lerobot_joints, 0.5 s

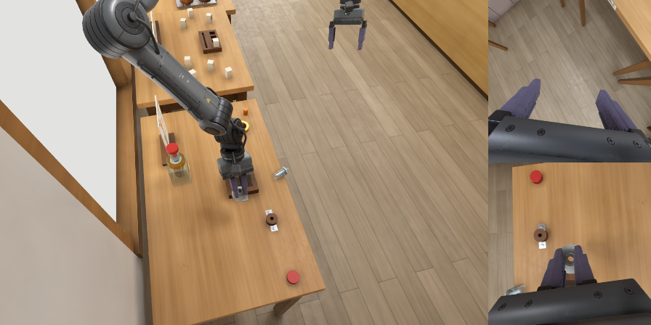R joints 26 83 -82 101 -17 -37 -42, 319 -569 147, 31 -34 -89, -73 -68 0, 19. L joints 69 41 -90 109 -53 -21 -130, 467 69 297, 23 -39 -89, -96 6 -28, 94. Torso joints 651. Base. Camera 485 -956 944, -21 51 -83, 92 39 1
{"right_j1.pos": 26.0, "right_j2.pos": 83.5, "right_j3.pos": -81.7, "right_j4.pos": 101.3, "right_j5.pos": -17.1, "right_j6.pos": -37.1, "right_j7.pos": -41.8, "right_grip.pos": 20, "left_j1.pos": 69.4, "left_j2.pos": 40.8, "left_j3.pos": -90.3, "left_j4.pos": 108.9, "left_j5.pos": -53.1, "left_j6.pos": -20.6, "left_j7.pos": -129.8, "left_grip.pos": 100, "t1.pos": 651.4, "forward.pos": 0.0, "left.pos": 0.0, "turn_left.pos": 0.0}

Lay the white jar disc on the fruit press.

{"right_j1.pos": 24.1, "right_j2.pos": 87.6, "right_j3.pos": -81.8, "right_j4.pos": 120.7, "right_j5.pos": -17.2, "right_j6.pos": -50.8, "right_j7.pos": -40.6, "right_grip.pos": 0, "left_j1.pos": 69.4, "left_j2.pos": 40.8, "left_j3.pos": -90.3, "left_j4.pos": 108.9, "left_j5.pos": -53.2, "left_j6.pos": -20.7, "left_j7.pos": -129.7, "left_grip.pos": 100, "t1.pos": 651.3, "forward.pos": 0.1, "left.pos": -0.1, "turn_left.pos": 0.0}
